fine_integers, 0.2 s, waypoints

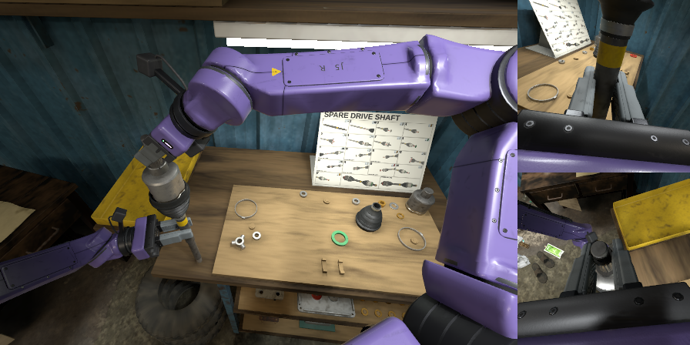R 495 20 447, 46 61 -65, 80 -60 0, 24. L 492 11 191, -16 -99 1, -99 16 0, 25. Base. Head -23 45. Camera 124 -32 713, 65 -28 -71, -40 -92 0
49515,1953,44665,-22823,-11444,-10619,2360,49159,1077,19122,10851,-12721,10929,2461,0,0,0,-4087,7850

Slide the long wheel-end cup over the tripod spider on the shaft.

49518,1920,44951,-22835,-11450,-10605,1362,49225,1087,19015,10871,-12756,10932,1453,21,3,3,-4073,7850
